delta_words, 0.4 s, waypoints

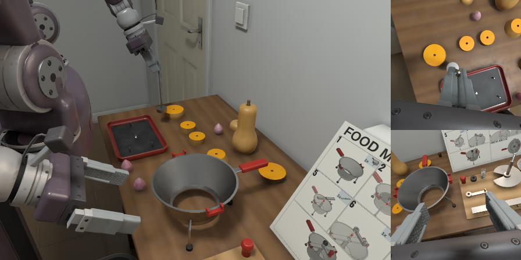R -114 340 342, 78 55 31, 34 5 -94, 94. L -137 350 974, 43 90 -1, -5 1 -100, 5. Base. Camera 574, 0 52 85, 100 0 0

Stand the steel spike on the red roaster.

R right 0 L left 101 down 22 near 62 cw 10 close 5 B500500500
